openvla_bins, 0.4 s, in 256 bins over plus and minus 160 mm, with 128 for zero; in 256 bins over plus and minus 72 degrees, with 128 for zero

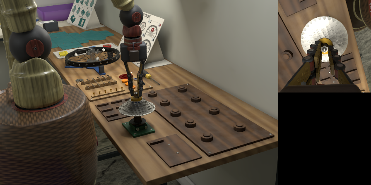R -12 -9 1403, 5 93 37, -100 8 -5, 14. Camera 1487, -6 -92 -38

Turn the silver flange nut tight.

130 128 127 132 201 158 47
